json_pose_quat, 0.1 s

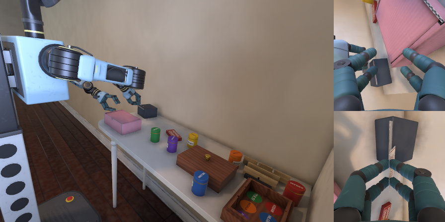R 584 -7 887, 65 -13 -75, 73 -16 67, 0, tips 19 -5 130, 19 6 130, -19 6 130, -19 -5 131. L 456 70 864, 40 -80 -45, -37 31 -88, 42, tips 19 29 131, 19 -29 131, -19 -29 131, -19 29 131. Base. Camera -155 -844 1217, 75 58 -32, 63 -77 10
{"right": {"position": [0.584, -0.007, 0.887], "rotation": [0.275, 0.726, 0.588, 0.227], "gripper": 0.000, "thumb": [0.019, -0.005, 0.130], "index": [0.019, 0.006, 0.130], "middle": [-0.019, 0.006, 0.130], "ring": [-0.019, -0.005, 0.131]}, "left": {"position": [0.456, 0.070, 0.864], "rotation": [0.069, -0.276, 0.806, -0.520], "gripper": 0.042, "thumb": [0.019, 0.029, 0.131], "index": [0.019, -0.029, 0.131], "middle": [-0.019, -0.029, 0.131], "ring": [-0.019, 0.029, 0.131]}, "base": [0.000, 0.000, 0.000]}

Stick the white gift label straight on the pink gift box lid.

{"right": {"position": [0.529, -0.048, 0.892], "rotation": [0.275, 0.702, 0.611, 0.242], "thumb": [0.019, 0.005, 0.125], "index": [0.019, -0.010, 0.122], "middle": [-0.019, -0.011, 0.122], "ring": [-0.019, 0.013, 0.121]}, "left": {"position": [0.456, 0.069, 0.862], "rotation": [0.071, -0.275, 0.806, -0.519], "gripper": 0.049, "thumb": [0.019, 0.036, 0.131]}}
